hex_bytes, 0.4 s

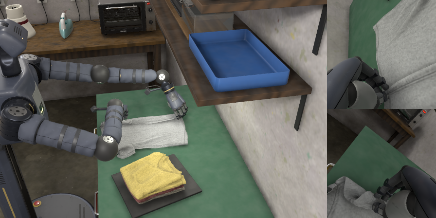R -253 1025 1411, 0 99 17, -5 -17 99, 5, tips 16 36 125, 21 55 127, 4 56 126, -13 55 122, -29 56 110. L 55 1030 1449, 24 96 17, -42 -5 91, 0, tips 15 -41 124, 21 -55 126, 4 -52 124, -13 -54 122, -28 -56 110. Base. Camera 1856, -1 56 83, 100 2 0

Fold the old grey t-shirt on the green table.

7F279A7F494380E801B857FD7AC7FF8048477F98008447FB7FC8437FF80E8527F18097CD8028CE7F5795C0280185680E7FB7D27EE80278480C8007A97FE80A7D37F6800800800
